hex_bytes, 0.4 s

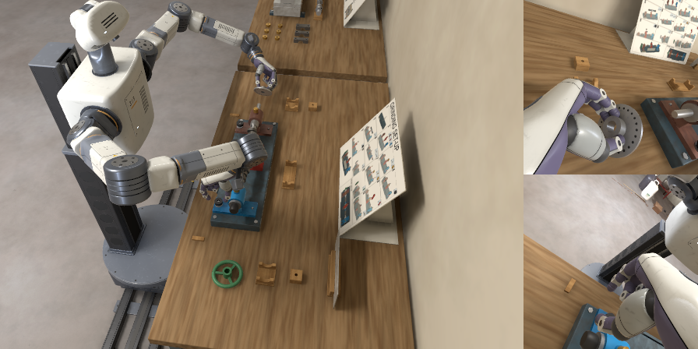R -134 963 791, 0 100 0, -99 0 15, 22, tips 15 21 124, 15 72 125, 6 44 74, -10 40 66, -21 39 60. L 7 1062 1477, -21 51 -83, -98 -10 19, 24, tips 15 -28 124, 24 -65 125, 7 -68 125, -10 -43 56, -22 -42 51. Base. Camera 1145, 0 74 68, 100 0 0

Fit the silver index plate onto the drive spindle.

800800800800800800C688008008008008008008008008008008008008008008008807F189480194B7A5E78800800800800800800800800800800800800800800800800800800
